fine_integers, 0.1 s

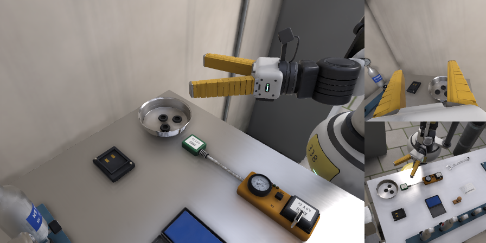R 537 -6 213, 95 -30 -11, -31 -95 -8, 111. Camera 591 448 492, -4 -73 -68, -100 4 2
53682,-554,21287,21989,-4315,19877,11088

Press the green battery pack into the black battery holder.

53525,156,18287,22341,-5793,18011,11098
